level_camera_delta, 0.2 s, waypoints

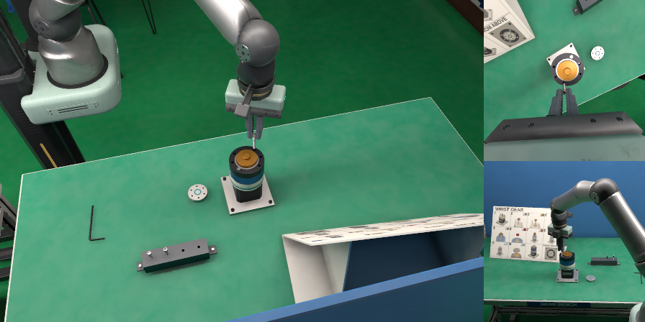R 18 642 572, -1 100 -2, -98 0 20, 7. Camera 827, -1 79 61, 100 2 0

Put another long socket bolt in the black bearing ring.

R500505500497500501493
